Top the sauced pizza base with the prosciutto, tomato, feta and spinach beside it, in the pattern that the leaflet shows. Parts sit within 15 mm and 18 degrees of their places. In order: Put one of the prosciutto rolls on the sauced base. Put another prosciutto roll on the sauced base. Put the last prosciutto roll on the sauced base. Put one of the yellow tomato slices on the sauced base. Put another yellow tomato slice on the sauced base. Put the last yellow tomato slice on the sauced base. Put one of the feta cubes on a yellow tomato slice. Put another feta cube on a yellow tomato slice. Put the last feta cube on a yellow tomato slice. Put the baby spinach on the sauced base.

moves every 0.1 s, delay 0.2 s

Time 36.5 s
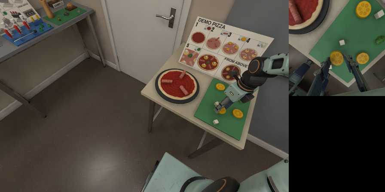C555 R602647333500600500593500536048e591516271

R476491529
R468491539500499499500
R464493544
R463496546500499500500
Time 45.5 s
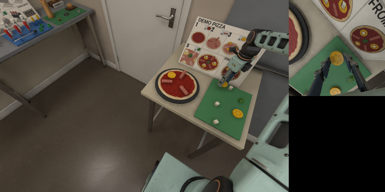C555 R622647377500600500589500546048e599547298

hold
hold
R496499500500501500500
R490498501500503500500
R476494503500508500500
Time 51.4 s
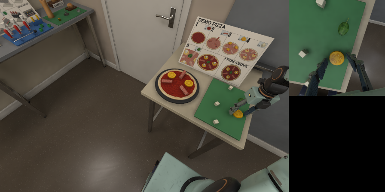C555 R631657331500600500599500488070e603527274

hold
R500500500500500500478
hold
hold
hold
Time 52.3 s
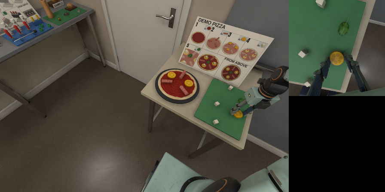C555 R631657331500600500599500488050e603527274

hold
hold
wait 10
R500496500
R500490500
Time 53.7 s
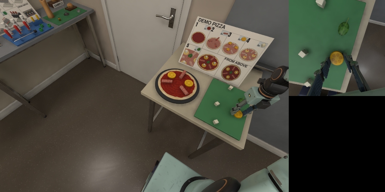C555 R631657331500600500599500488048e603527274

R500483500
R500479500
R500480500
R500485501
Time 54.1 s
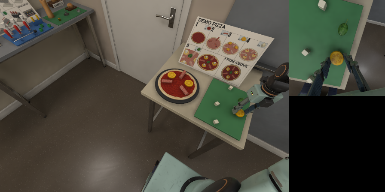C555 R631651331500600500599500488048e600524272

R500492501
hold
hold
hold
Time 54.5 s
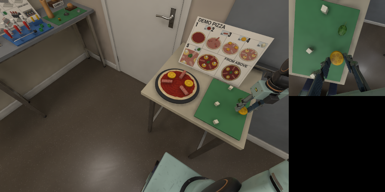C555 R631647331500600500599500488048e599522271

R497499501
R492497503500501500500
R479494509500504500500
R467491514500506499500e485491506
R457490518499507499500e481490509
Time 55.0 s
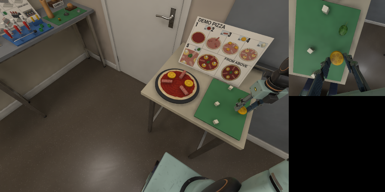C555 R628646332500600500599500486048e597521272

R452492521499507500500e477491513
R448496522500507501500e477494516
R448498522500508500500e478496516
R450500521500508500500e479498517
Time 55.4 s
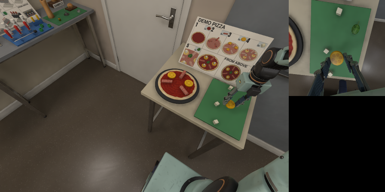C555 R609642341500600500597500476048e587517277

R448500522500508501500
R449500522500508501500
R450500522500508500500
R449500522500508500500
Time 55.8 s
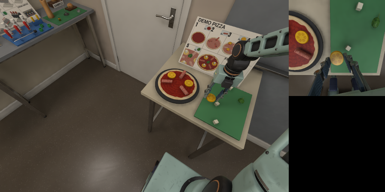C555 R587642351500600499593500464048e578517285

R448501522500508500500
R450503521501508500500
R450504521501507501500
R455505520500507501500
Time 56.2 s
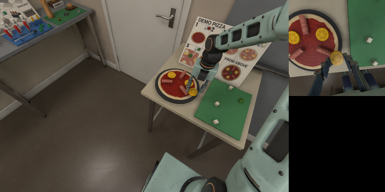C555 R564642360501600499588499453048e567519293

R463507516500506500500
R475511511501504500500e490510513
R486513505e497509510
R496516502
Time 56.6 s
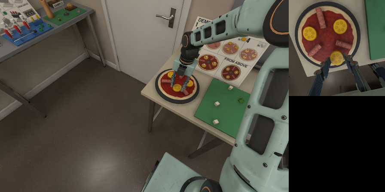C555 R546645368500600499583499445048e560523301

R499518501
R500516499
R500511500500500500500
R501505500
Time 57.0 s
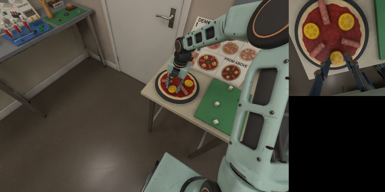C555 R544652369500600500583500444048e560527304

hold
hold
hold
R500500500500500500517
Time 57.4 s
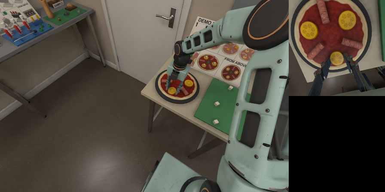C555 R544654369500600500583500444048e560528305

hold
hold
hold
hold
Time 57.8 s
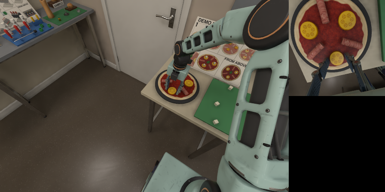C555 R544654369500600500583500444066e560528305

R500497500
R500492500
R502482497500499500500
R507475493500497500500
R517474485500493500500
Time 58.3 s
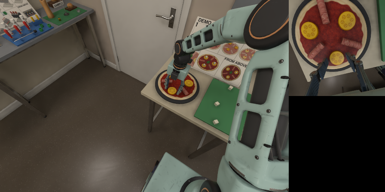C555 R544652369500600500583500444066e560525303

R526479475500488500500
R535487467500484500500
R539495462499482501500
R542499460499481501500
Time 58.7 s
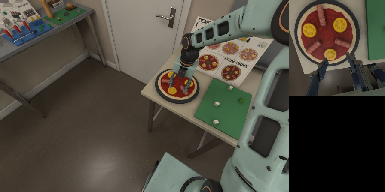C555 R553642361500600501590500456066e565516291

R542500460499481500500
R541500460500481500500
R541501461500482500500e519492471
R542505461499482500500
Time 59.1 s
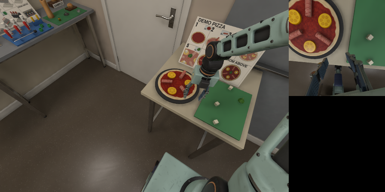C555 R571641344500600500599500483066e573511278

R540510462499482500500
R536513466500483500500
R531515470500486500500
R520511481499491499500
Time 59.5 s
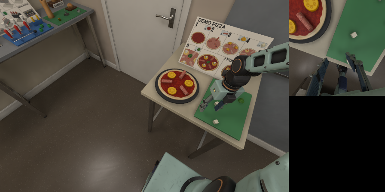C555 R589645326500600500599500510066e582509268

R510507490499495499500
hold
R501501499
hold
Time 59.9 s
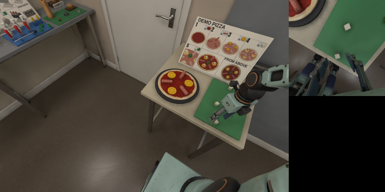C555 R596649319500600500597500523066e585510266

hold
R500506500500500500469
R500513500
R500516500
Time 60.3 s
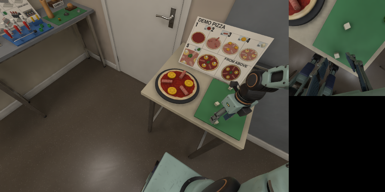C555 R596650319500600500597500522064e585511267

R500516500
R500511500
R500507500
hold
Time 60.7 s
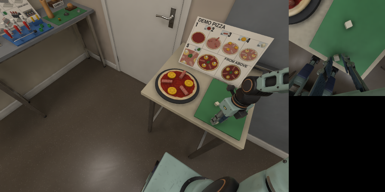C555 R596656319500600500597500523035e588514270

hold
hold
R500500500500500500481
hold
hold
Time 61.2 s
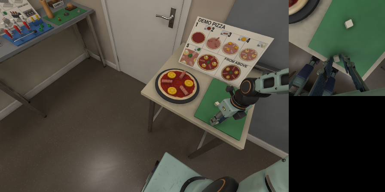C555 R596657319500600500597500522035e588514271

hold
R500499500
R500495500
R500491500500500500497
